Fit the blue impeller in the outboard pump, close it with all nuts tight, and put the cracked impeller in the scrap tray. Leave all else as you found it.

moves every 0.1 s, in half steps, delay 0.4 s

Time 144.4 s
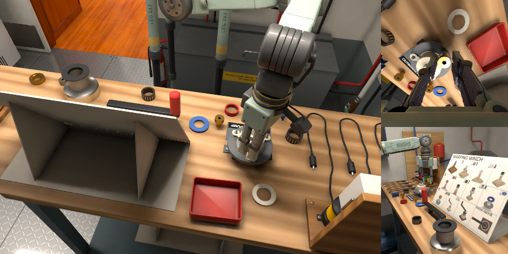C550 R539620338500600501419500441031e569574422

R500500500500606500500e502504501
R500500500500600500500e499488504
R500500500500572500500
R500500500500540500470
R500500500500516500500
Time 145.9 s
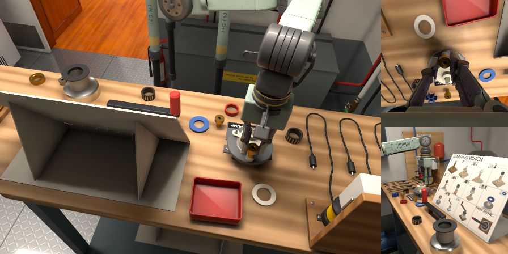C550 R539620338500600500401500512023e569574422

R498500499500386500500
R498500499500386500500
R498500499500384500500e500500500
R498500499500386500500
R499500497500386500500e501504498
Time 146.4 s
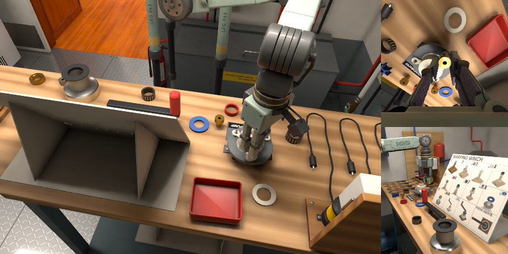C550 R539620338500600500437500423023e567568423

R499500497500388500500e503510497
R499500497500388500500
R499500497500410500500
R499500497500434500510
R499500497500466500507
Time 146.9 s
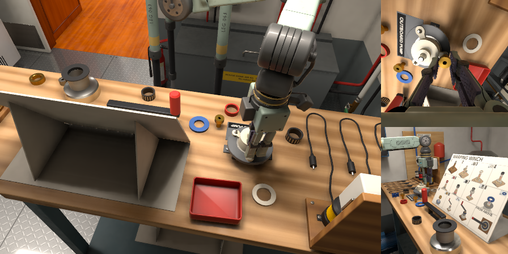C550 R539620338500600500532500405022e567567423

R501500498500488500500
hold
R502500501500506500500
R500500500500542500500
R500500500500580500500
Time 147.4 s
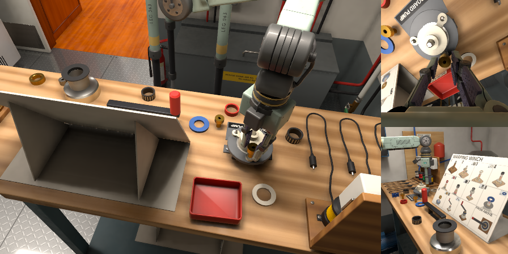C550 R538620338500600500573500431030e566565424

R500500500500602500500e510530495
R500500500500604500500
R500500500500606500500
R500500500500606500500
R500500500500606500500
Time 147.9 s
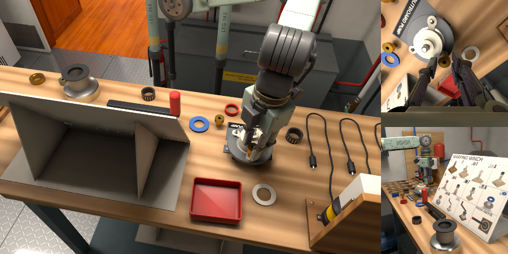C550 R539620338500600500544500410030e567567423

R500500500500604500500
R500500500500606500500
R500500500500604500500
R500502500500604500500
R500500500500606500500
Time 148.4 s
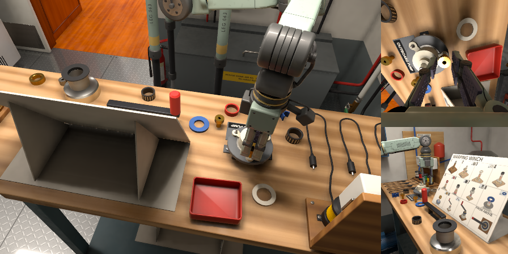C550 R539620338500600500446500416030e569574422

R500500500500606500500
R500500500500608500500e499496502
R500500500500606500500
R500500500500600500500
R500500500500574500500
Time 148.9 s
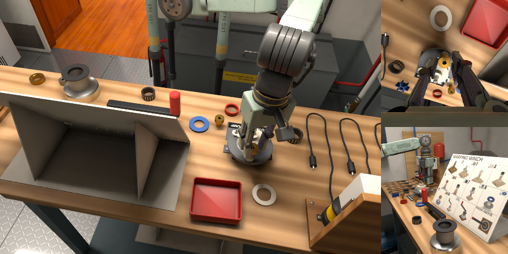C550 R539620338500600500400500493030e570578421

R500500500500544500500
R500500500500520500500
hold
hold
hold
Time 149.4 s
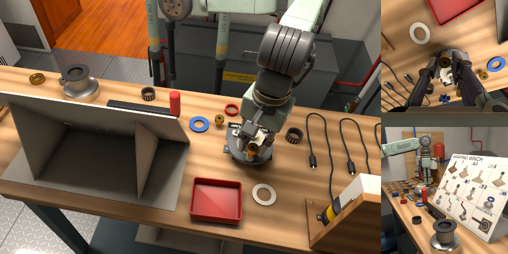C550 R539620338500600500420500560030e570579421

R500500500500498500470
R500500500500496500500
R500500500500492500500
R500500500500482500500
R500500500500446500500
R500500500500410500500
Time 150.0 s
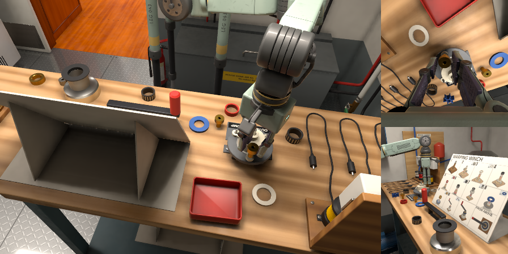C550 R539620338500600500421500562025e570579421

R500500500500388500500
R500500500500386500500
R500500500500384500500
R500500500500384500500
R498500499500386500500
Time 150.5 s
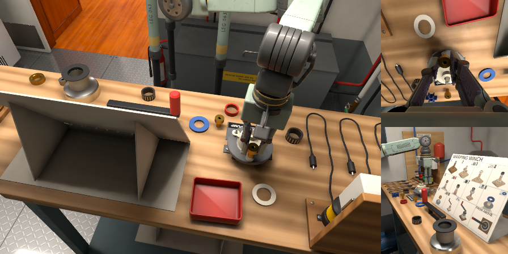C550 R539620338500600500401500512022e569576421

R498498499500386500500
R498498499500386500500
R500498500500386500500
R500496500500384500500e492478504
R500496500500386500500e500500500
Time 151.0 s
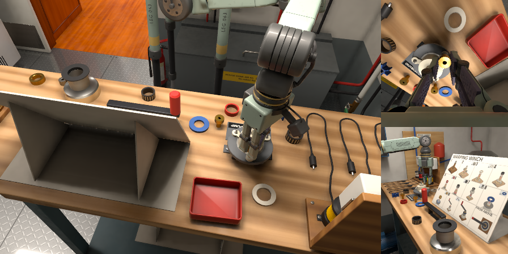C550 R539620338500600500430500429022e568571422

R500498500500386500500
R500500500500388500500
R500498500500410500500
R500496500500436500500
R500498500500468500500
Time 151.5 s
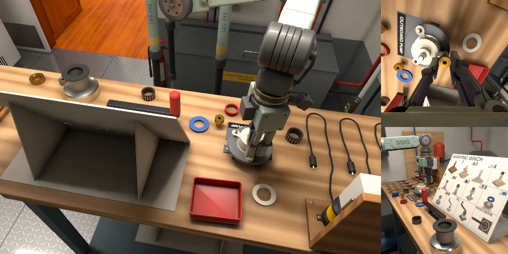C550 R539620338500600500532500405023e567567424

hold
R500500500500498500500
hold
R500498500
R500492500
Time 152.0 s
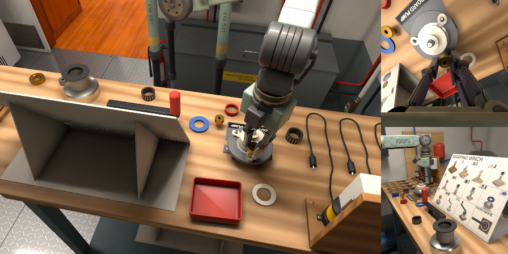C550 R539620338500600500573500431022e566563424

R500482500
R497468503500504500500
R489458507500512500500
R474464521500530500500e501494509
R457480535500550500500
R440506548500570500500
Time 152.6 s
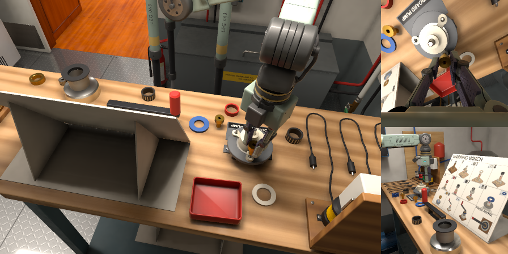C550 R538616338500600500572500431022e565562425

R432530556502582501500
R429552557502584501500
R437562553502576501500
R449566542502562501500
R460562531500546500500
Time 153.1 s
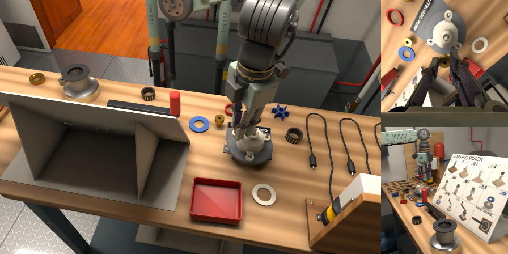C550 R527614348500600500532500405022e567562428

R475554519500528500500
R489540509499514502500
R497524501
R500514500
hold
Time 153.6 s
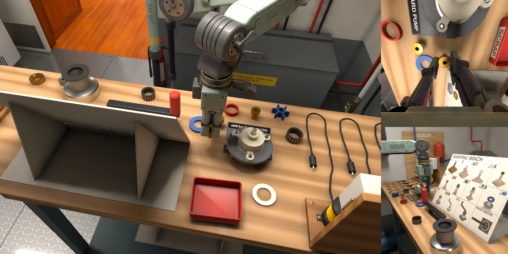C550 R515630358501600500483500401022e571570428

R500502500500500500513
hold
hold
hold
hold
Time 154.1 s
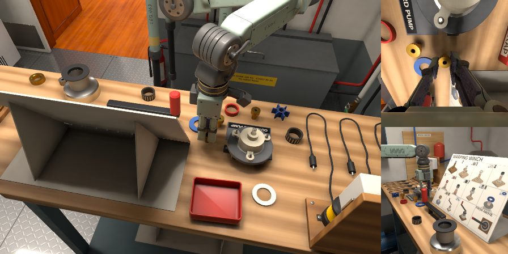C550 R515633358500600500481500402023e572572428

hold
hold
R500490500
R500480500501500498500
R503466499499502497500e496488501
R507460498496504494537e496484505
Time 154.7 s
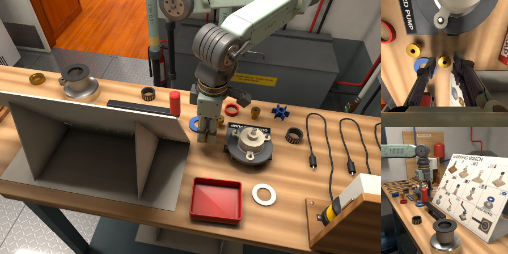C550 R515633358500600500481500402036e572572428

R518458495492510487500
R528464492486516479500
R535472488481520473500e505498512
R542478486481522469500e509508511
R543480484481524467500
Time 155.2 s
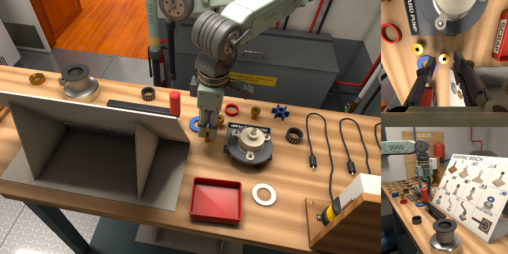C550 R516625358505600497478498403041e571568429

R544480487481524462500
R542482486483524463500e500484519
R542484486483522463500e508508513
R542486486485522462500e507508511
R542488486486520460500
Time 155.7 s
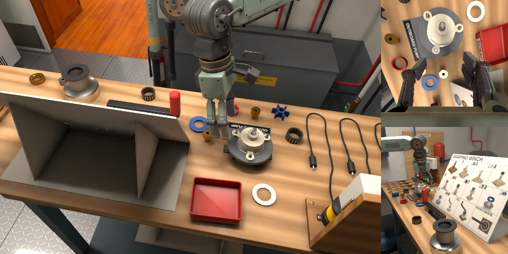C550 R526619354528593477457491410073e571565434

R537494489488516465500
R530506491492514472500e504508506
R518524495495508482500e514538494
R509540497497504491500e512540489
R503544499e507528490
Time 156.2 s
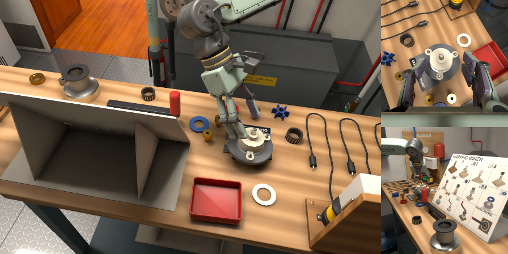C550 R536616351549577460441496420073e572565437

R500536500
R499526502
R500516500500500500476
hold
R500502500
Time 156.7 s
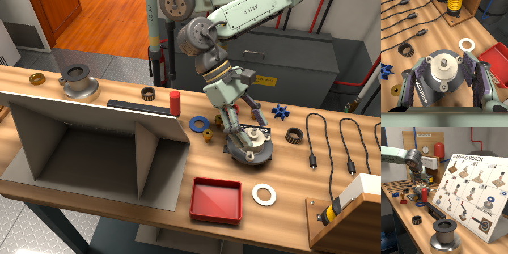C550 R539624350555570454436500423073e575571436

hold
hold
hold
hold
hold
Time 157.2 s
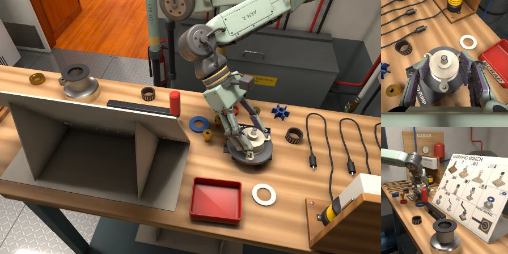C550 R539626350555570454436500423057e575572435

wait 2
R500492500
R500480500
R500462500
R500450500
R500438500
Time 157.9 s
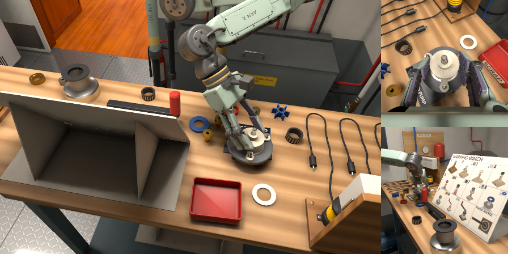C550 R539626350555570454436500423057e575572435

R503436499
R510442495501508498500
R521454488501516498500
R535472476500530500500
R551492466499542502500
